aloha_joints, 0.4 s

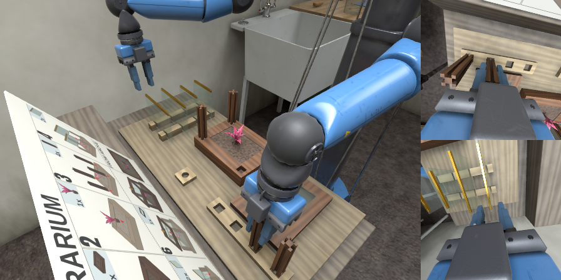R joints 26 23 74 8 -100 -112, 529 -400 178, 1 15 -99, 100 -5 0, 33. L joints -10 23 60 -1 -74 7, 592 133 97, 15 -1 -99, -4 -100 0, 23. Torso joints 831. Base. Camera 809 249 540, -48 -57 -67, -76 65 -2
[-0.169, 0.402, 1.040, -0.020, -1.294, 0.129, 0.25, 0.453, 0.408, 1.287, 0.138, -1.751, -1.957, 0.35, 0.831, 0.000, 0.000, 0.000]

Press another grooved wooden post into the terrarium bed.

[-0.175, 0.363, 1.281, -0.020, -1.495, 0.131, 0.00, 0.453, 0.407, 1.288, 0.138, -1.751, -1.957, 0.35, 0.831, 0.000, 0.000, 0.000]
